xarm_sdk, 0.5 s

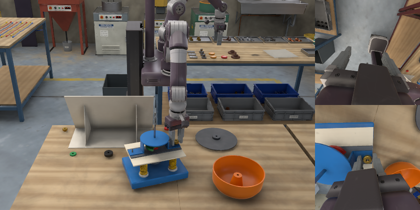R 42 -612 144, 0 0 -100, 90 43 0, 32. L 399 301 333, 0 0 -100, 0 -100 0, 94. Base. Camera -105 -1801 914, 5 89 -45, 100 -4 2
right.set_servo_cartesian([41.9, -612.5, 144.0, 179.8, -0.1, 115.4])
right.set_gripper_position(285)
left.set_servo_cartesian([399.0, 300.5, 333.1, -179.9, 0.1, 0.0])
left.set_gripper_position(850)
base.move(0.0, 0.0, 0.0)

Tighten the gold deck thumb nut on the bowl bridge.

right.set_servo_cartesian([42.6, -612.5, 143.5, 179.8, -0.2, 179.4])
left.set_servo_cartesian([399.0, 300.4, 333.1, -179.9, 0.0, 0.0])
base.move(-0.2, 0.1, 0.0)
